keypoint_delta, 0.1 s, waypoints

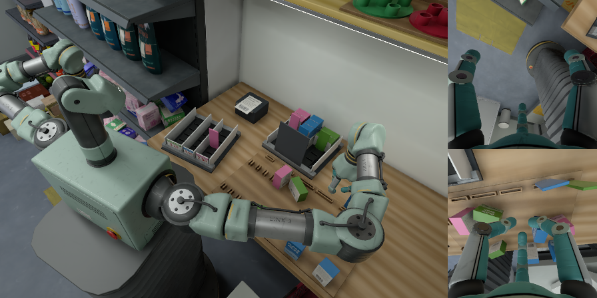R 377 770 511, -1 100 1, 12 1 -99, 24, tips 0 -20 147, 17 10 147, -17 10 146. L -504 724 831, 0 100 0, 97 0 22, 142, tips 0 82 147, 71 -41 147, -71 -41 147. Base. Camera 929, 0 75 66, 100 -1 0

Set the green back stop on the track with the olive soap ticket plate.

R542497479501500495505500505t500500500i499499499m500501500 L500500500t500500500 B500500500
